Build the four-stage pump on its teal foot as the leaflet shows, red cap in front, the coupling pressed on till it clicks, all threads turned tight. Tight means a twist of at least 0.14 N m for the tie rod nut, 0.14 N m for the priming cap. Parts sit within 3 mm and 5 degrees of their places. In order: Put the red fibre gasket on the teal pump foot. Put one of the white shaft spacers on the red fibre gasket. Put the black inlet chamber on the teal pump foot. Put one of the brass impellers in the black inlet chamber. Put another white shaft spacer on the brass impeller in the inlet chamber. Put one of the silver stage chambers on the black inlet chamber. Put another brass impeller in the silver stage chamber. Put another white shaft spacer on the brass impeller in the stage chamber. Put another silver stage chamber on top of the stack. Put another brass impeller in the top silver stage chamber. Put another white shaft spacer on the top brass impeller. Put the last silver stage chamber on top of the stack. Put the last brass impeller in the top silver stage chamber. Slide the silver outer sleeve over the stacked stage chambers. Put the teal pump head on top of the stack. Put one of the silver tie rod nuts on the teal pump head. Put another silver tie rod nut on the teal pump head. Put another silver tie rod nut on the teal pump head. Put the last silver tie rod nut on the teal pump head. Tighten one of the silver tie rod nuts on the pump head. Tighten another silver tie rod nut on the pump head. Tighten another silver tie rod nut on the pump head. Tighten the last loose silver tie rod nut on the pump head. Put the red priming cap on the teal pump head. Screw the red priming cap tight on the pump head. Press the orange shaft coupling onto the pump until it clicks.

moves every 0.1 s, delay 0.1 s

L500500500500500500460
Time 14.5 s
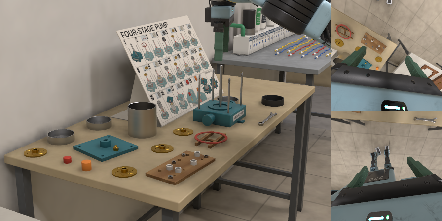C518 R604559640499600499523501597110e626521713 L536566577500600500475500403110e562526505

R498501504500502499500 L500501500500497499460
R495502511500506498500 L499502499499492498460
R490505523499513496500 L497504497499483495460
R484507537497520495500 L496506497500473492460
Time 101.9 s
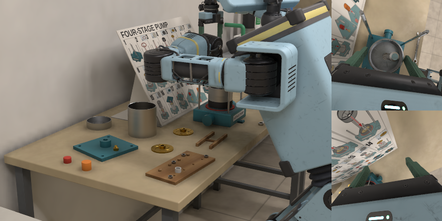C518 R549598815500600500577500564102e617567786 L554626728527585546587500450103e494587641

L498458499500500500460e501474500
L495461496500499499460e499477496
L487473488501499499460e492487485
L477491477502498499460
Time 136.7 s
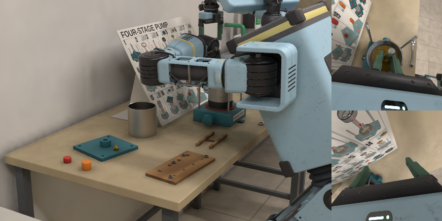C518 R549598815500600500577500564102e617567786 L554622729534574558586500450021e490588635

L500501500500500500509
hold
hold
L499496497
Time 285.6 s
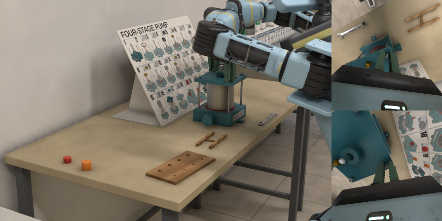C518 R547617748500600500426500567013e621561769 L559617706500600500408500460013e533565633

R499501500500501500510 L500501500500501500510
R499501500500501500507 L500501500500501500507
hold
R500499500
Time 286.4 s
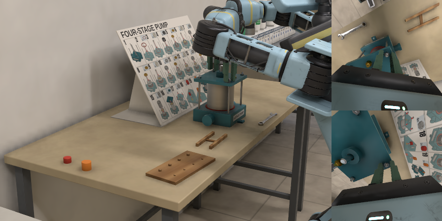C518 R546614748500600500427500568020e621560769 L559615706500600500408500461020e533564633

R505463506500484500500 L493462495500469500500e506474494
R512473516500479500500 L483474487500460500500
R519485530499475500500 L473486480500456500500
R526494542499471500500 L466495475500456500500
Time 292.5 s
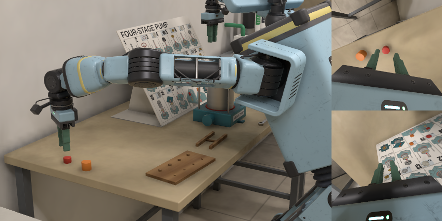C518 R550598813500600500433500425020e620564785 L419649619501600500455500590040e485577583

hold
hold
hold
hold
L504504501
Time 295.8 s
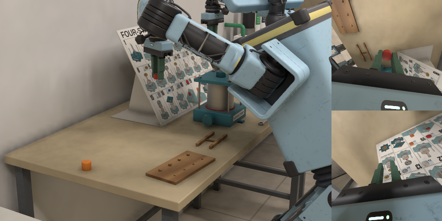C518 R551598813500600500433500425020e620564785 L495603673499600500444500583025e494544594

L517488513e500501512
L507495506
hold
hold
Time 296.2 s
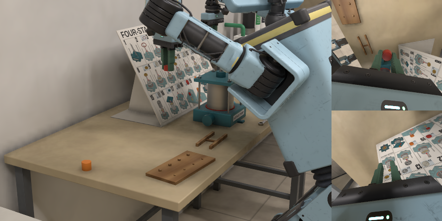C518 R550598813500600500433500425020e620564785 L501599677500600500443500582025e496542600

hold
hold
B498495500
B494488500
B490481500
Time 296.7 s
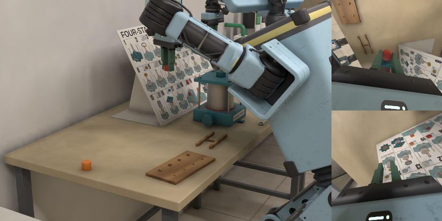C518 R551598814500600500433500425020e620564785 L502599678500600500443500582025e496542601

B487475499
B485471499
L501500500 B484470500
B485471500
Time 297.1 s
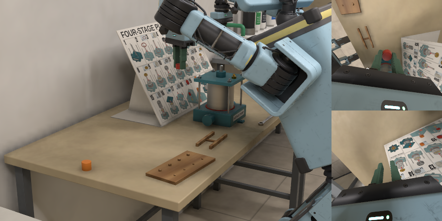C518 R563598821500600500433500426020e630564792 L513599685500600500443500582025e506542607

B488476500
B491483500
B495490500
hold
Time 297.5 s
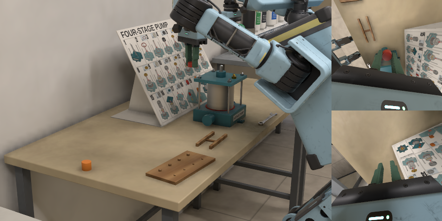C518 R573598827499600500433499426020e641564798 L523599691500600500443500582025e516542614

hold
hold
hold
hold
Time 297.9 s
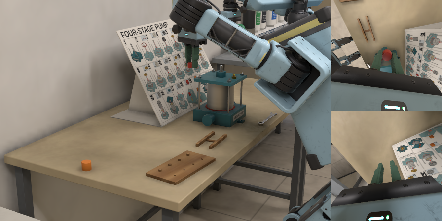C518 R572598827500600500433500425020e641564799 L522599691500600500443500582025e517542614

L507500504
L514500510
L526500518
L537499526
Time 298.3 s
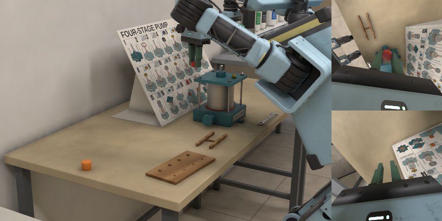C518 R572598827500600500433500425020e641564799 L527599694500600500443500582025e517542617

L545499532
L549500534
L550500534
L548500533
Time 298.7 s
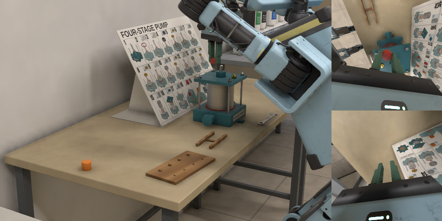C518 R572598827500600500433500425020e641564799 L545599706500600499443501582025e523538633

L542501529
L533503523
L520508514e512499516
L508512506501500500500
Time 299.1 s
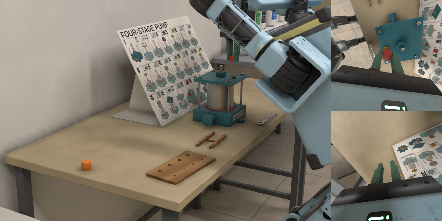C518 R572598827500600500433500425020e641564799 L564600720500600499443501582025e533537649

L502509501
hold
L500500500
hold
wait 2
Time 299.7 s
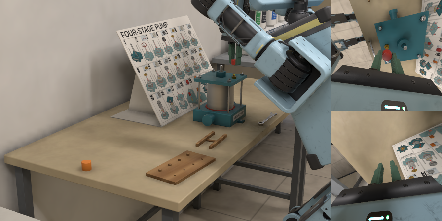C518 R572598827500600500433500425020e641564799 L565603721500600500443500582025e534537651

hold
L500506500
L500512500
L500518500
L500521500
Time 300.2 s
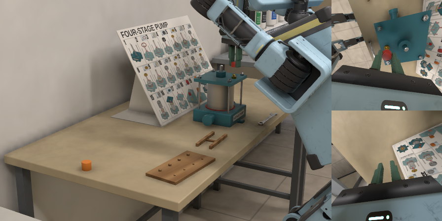C518 R572598827500600500433500425020e641564799 L565606721500600500443500582025e533538651

L500517500
L500511500
L500507499
L500505499
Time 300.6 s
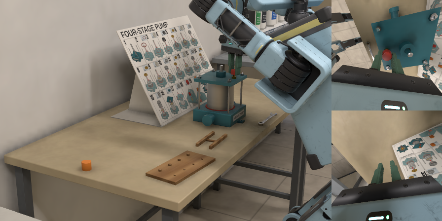C518 R572598827500600500433500425020e641564799 L565613721500600500443500582025e532541653

L500503500
hold
hold
L500501500500524500500
L500501499500548500500
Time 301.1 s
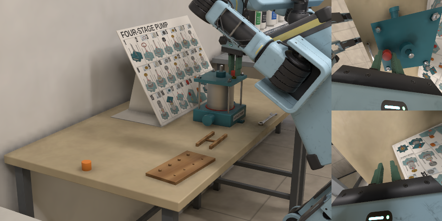C518 R572598827500600500433500425020e641564799 L565614721500600500443500582025e532541653

L500501500500556499500
L499501500499557500500
L499501500500557500500
L499501501500557500500
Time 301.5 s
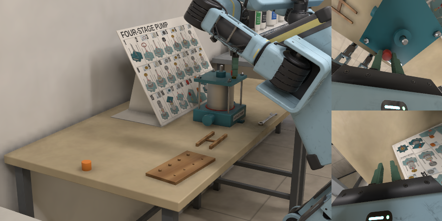C518 R572598827500600500433500425020e641564799 L565614720500600500518500598025e528548654

L499501501500557500500
L499501501500557500500e495513502
L500501502500557500500
L500501502500557500500
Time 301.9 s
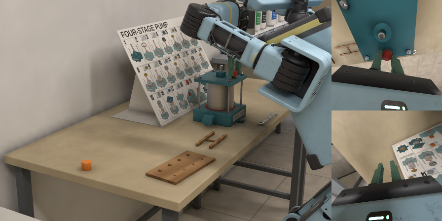C518 R572598827500600500433500425020e641564799 L565614720500600500587500550025e525555654

L500501502500557500500
L500501502500557500500
L501501503500557500500
L501501503500557500500e500508504
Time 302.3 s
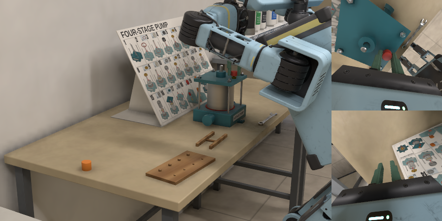C518 R572598827500600500433500425020e641564799 L565614720500600500594500467025e523561655

L502501503500557500500
L502501502500557500500
L502501502500557499500
L503501502500557499500
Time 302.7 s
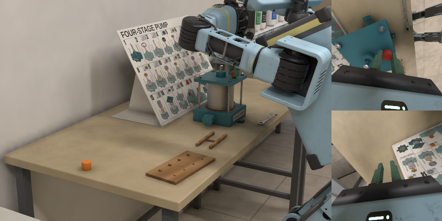C518 R572598827500600500433500425020e641564799 L564614720499600499546500411025e522565656

L503501502500558499500
L503501501500558499500
L503501501500557499500
L503501500500557499500
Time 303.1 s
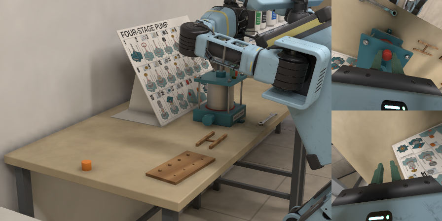C518 R572598827500600500433500425020e641564799 L564614721499600500462500408025e522570657

L503501500500557499500e500507502
L503501500499553499510
L503501500499534499509
L501500500
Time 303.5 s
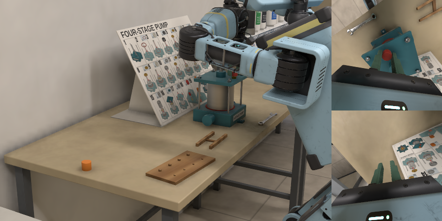C518 R572598827500600500433500425020e641564799 L565614721500600500403500477032e522573658

hold
L499500500500496500500
L500500500500476500500
L500500500500455500500
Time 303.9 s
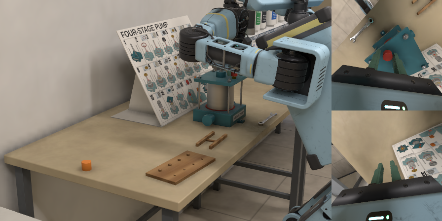C518 R572598827500600500433500425020e641564799 L565614721500600500401500485034e522574658

L500500499500445500500
L500500499500443500500e500489497
L500500500500444500500
L500500500500444500500
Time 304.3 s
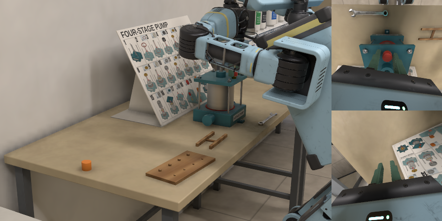C518 R572598827500600500433500425020e641564799 L565614721500600500439500420034e522570658

L500500500500443500500
L499500500500444500500
L499499500500444500500
L500499500500443500500e503487499
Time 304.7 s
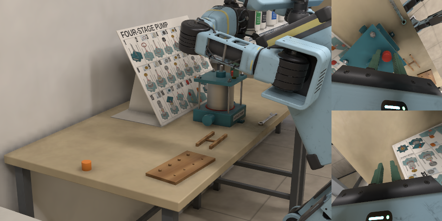C518 R572598827500600500433500425020e641564799 L565614721500600500521500402034e522567657

L500500500500443500500
L500500500500444500500
L500500500500444500500
L500500501500444500500e504486498
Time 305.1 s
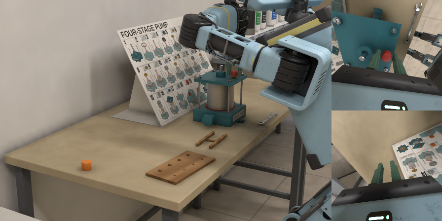C518 R572598827500600500433500425020e641564799 L565614720500600500588500452034e523562656

L500500500500444500500
L500499500500444500500
L500500500500443500500
L500500500500443500500
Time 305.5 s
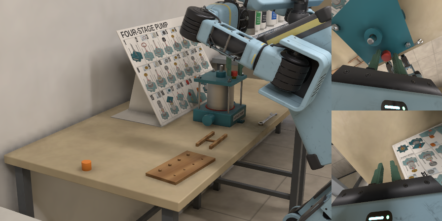C518 R572598827500600500433500425020e641564799 L565614721500600500593500536034e524556655

L500500500499444500500
L500500500499444500500e509481498
L500500500500444501500
L500499500500444501500
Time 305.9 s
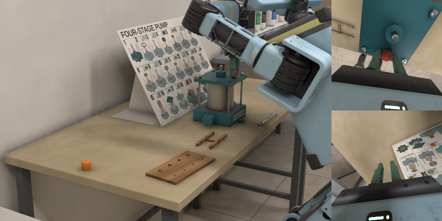C518 R572598827500600500433500425020e641564799 L565614721500600500533500594034e527550654

L500500500500444500500
L500500500500447500466
L500500499500467500500
hold
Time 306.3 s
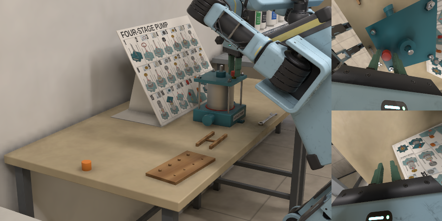C518 R572598827500600500433500425020e641564799 L565614721500600500460500592034e531543653

L500500500
hold
hold
L500500500500524500500
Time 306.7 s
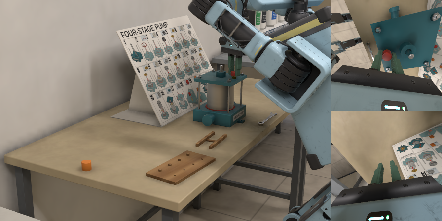C518 R572598827500600500433500425020e641564799 L565614721500600500443500582025e532542653

L500500500500548500500
L500500500500556499500
L500500501500556499500
L500500501500556500500
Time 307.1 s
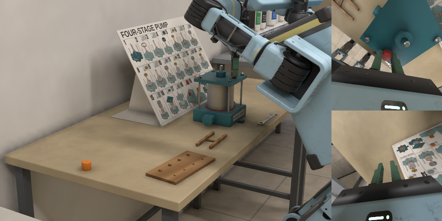C518 R572598827500600500433500425020e641564799 L565614720500600500508500600025e528547654

L500500501500556499500
L500500501500556499500
L500500501500556500500e495512501
L500500502500557500500
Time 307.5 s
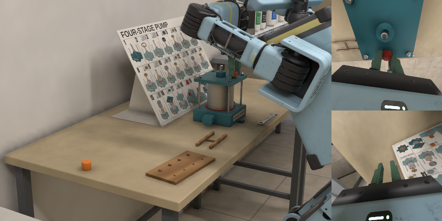C518 R572598827500600500433500425020e641564799 L565614720500600500581500559025e525555654

L501500502500557499500
L501500502500556499500
L501500502500556499500
L501500502500557499500e498510502
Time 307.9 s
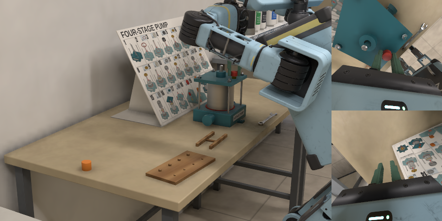C518 R572598827500600500433500425020e641564799 L565614720500600500599500487025e523560655

L502500502500557499500
L502500502500556499500
L502500502500556499500
L502500501500557499500
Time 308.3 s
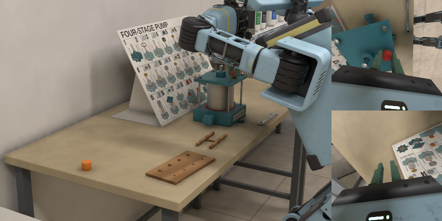C518 R572598827500600500433500425020e641564799 L565614720499600500545500411025e522565656

L502501501500557499500
L502501501500557499500e500507502
L503501501499556499500
L503501501499556499500
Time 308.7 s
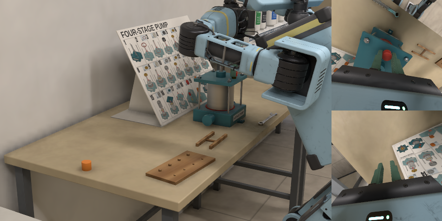C518 R572598827500600500433500425020e641564799 L565614721500600500461500408025e521569657

L502500500499557499500
L502500500499557500500
L502500500499553500510
L502500500500533500500
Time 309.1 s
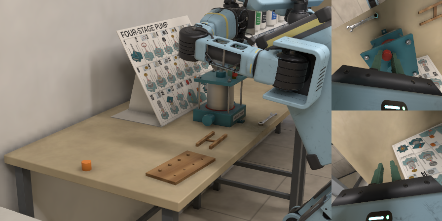C518 R572598827500600500433500425020e641564799 L565614721500600500409500459025e521573658

L502500500500511500500
hold
L500501500499496500500
L499501500499476500500
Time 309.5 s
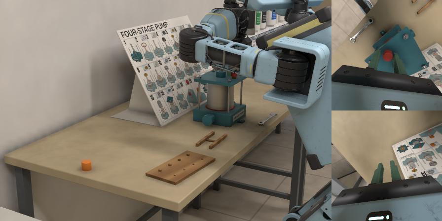C518 R572598827500600500433500425020e641564799 L565614721500600500401500487035e521574658

L500500500500454500500e500491498
L500500500500445500500
L500499499500444500500
L500500500500444500500
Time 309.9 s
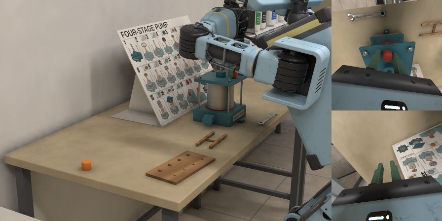C518 R572598827500600500433500425020e641564799 L565615721500600500431500428035e522571658

L500500500500444500500
L500500500500443500500
L500500500500443500500
L500500500500444501500e502488498
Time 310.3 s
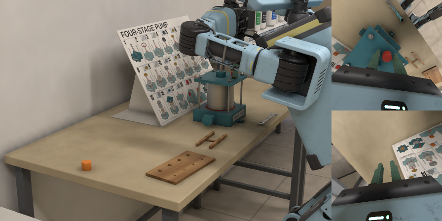C518 R572598827500600500433500425020e641564799 L565615721500600500511500401035e522568657

L500499500500444500500
L500499500500444500500
L500500500500444500500
L500500500500444500500
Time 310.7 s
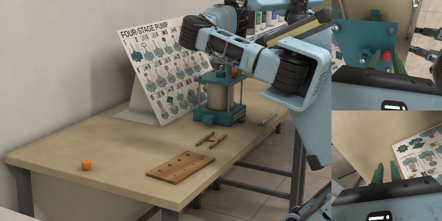C518 R572598827500600500433500425020e641564799 L565614721500600500582500443035e522564656

L500500500500443500500e503487498
L500500500500443501500
L500500500500444501500
L500500500500444500500
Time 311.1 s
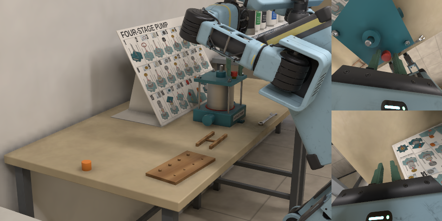C518 R572598827500600500433500425020e641564799 L565614721500600500599500516035e524558655

L500499500500444500500e505485497
L500500500500444500500
L500500500500443500500
L500500500500443500500
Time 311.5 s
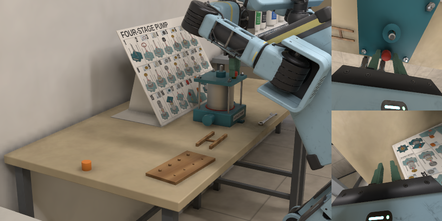C518 R572598827500600500433500425020e641564799 L565614721500600500543500590035e526552654

L500500500500444500500e509482498
L500500500500444500500
L500499500500448500465
L500500500500468500500
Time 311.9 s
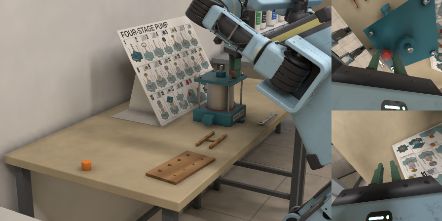C518 R572598827500600500433500425020e641564799 L565615721500600500469500595035e530545654

L499500500500489500500
hold
hold
hold
L500500500500524500500
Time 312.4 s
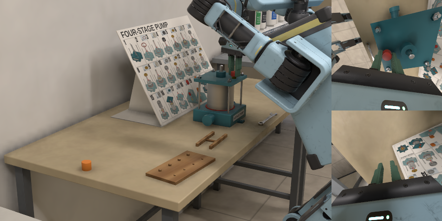C518 R572598827500600500433500425020e641564799 L565614721500600500443500582025e531543653

L500500500500548500500
L500500500500556500500
L499500500500556500500
L499500501500556500500
